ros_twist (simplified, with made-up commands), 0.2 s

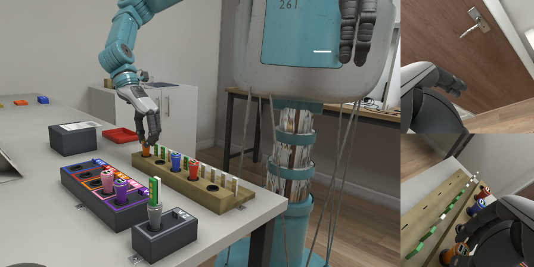R 328 -328 79, 0 0 -100, 40 92 -1, 15, tips 16 32 124, 24 61 125, 6 62 125. L 464 92 310, 0 0 -100, -100 0 0, 96, tips 15 12 123, 21 -106 124, 4 -106 125. Base. Camera 947 70 313, -89 -36 -28, -39 92 4

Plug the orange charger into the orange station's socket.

right_twist: {linear: {x: 0.000, y: 0.000, z: 0.000}, angular: {x: 0.00, y: 0.00, z: 0.00}}
right_gripper: {position: 0.000}
right_thumb: {thumb_x: 0.006, thumb_y: 0.040, thumb_z: -0.029}
right_index: {index_x: -0.005, index_y: -0.026, index_z: -0.010}
right_middle: {middle_x: 0.000, middle_y: -0.025, middle_z: -0.015}
left_twist: {linear: {x: 0.000, y: 0.000, z: 0.000}, angular: {x: 0.00, y: 0.00, z: 0.00}}
left_gripper: {position: 0.096}
left_thumb: {thumb_x: 0.000, thumb_y: 0.000, thumb_z: 0.000}
left_index: {index_x: 0.000, index_y: 0.000, index_z: 0.000}
left_middle: {middle_x: 0.000, middle_y: 0.000, middle_z: 0.000}
cmd_vel: {linear: {x: 0.000, y: 0.000}, angular: {z: 0.00}}
